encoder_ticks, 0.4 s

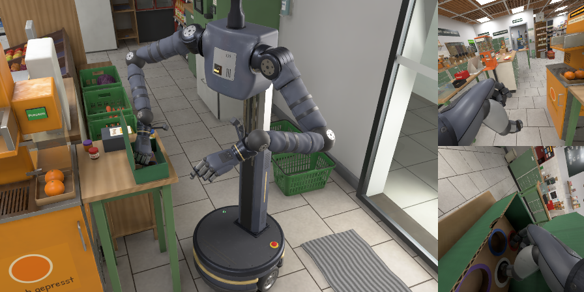R joints 53 57 -102 107 9 -24 26, 452 -198 26, 35 -16 -93, 42 91 0, 29, tips 14 15 124, 14 76 126, 7 44 64, -10 42 57, -22 41 52. L joints -1 46 6 116 66 -49 15, 520 281 262, 26 -51 -82, -94 5 -33, 37, tips 15 -11 125, 15 -83 125, 6 -44 75, -10 -40 67, -22 -39 60. Torso joints 871. Base. Camera 1190 1035 1017, -60 -60 -54, -70 71 -1
2650,2692,886,3263,2150,1771,2345,29,14,15,124,14,76,126,7,44,64,-10,42,57,-22,41,52,2036,2576,2111,3369,2801,1487,2221,37,15,-11,125,15,-83,125,6,-44,75,-10,-40,67,-22,-39,60,871,0,0,2048

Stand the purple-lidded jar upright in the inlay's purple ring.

2629,2814,943,3399,2103,1745,2386,37,15,11,124,15,82,126,7,44,74,-10,40,65,-21,40,57,2034,2576,2112,3371,2800,1487,2223,37,15,-10,125,15,-83,125,6,-44,75,-10,-41,66,-21,-40,59,871,0,0,2048
